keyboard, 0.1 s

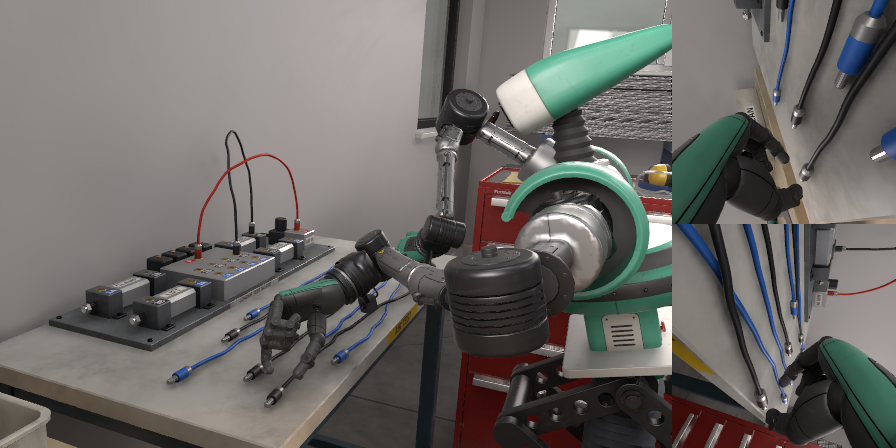R 204 375 1253, 44 63 64, -83 1 56, 16, tips 15 25 124, 15 68 125, 7 44 74, -10 40 66, -21 39 59. L -55 375 770, -16 63 -76, 98 0 -21, 15, tips 16 -26 124, 15 -67 125, 6 -44 74, -9 -41 66, -21 -39 60. Base. Camera 413, 1 21 98, 100 -5 0

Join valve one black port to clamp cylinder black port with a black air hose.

R> a1 f6 x6 thumb 0 2 0 index 0 -2 0 L> a1 f6 x5 thumb 0 -2 0 index 0 2 0
